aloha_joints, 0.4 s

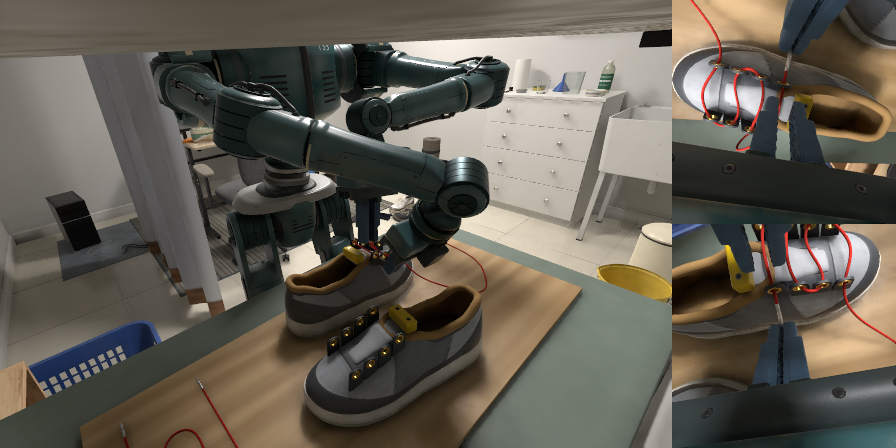R joints 82 -1 -105 46 -64 100 43, 451 -19 111, -55 -7 -83, -6 100 -4, 2. L joints 83 19 -96 112 -111 77 -78, 386 -23 145, 19 -16 -97, 9 -98 17, 12. Torso joints 491. Base. Camera 832 -354 447, -77 46 -45, 53 85 -6
[1.441, 0.323, -1.669, 1.946, -1.939, 1.345, -1.364, 0.11, 1.433, -0.020, -1.841, 0.802, -1.114, 1.742, 0.756, 0.02, 0.491, 0.000, 0.000, 0.000]

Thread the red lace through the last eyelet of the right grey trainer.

[1.454, 0.334, -1.684, 2.007, -2.057, 1.348, -1.263, 0.19, 1.437, -0.024, -1.819, 0.751, -1.106, 1.743, 0.705, 0.00, 0.491, 0.000, 0.000, 0.000]
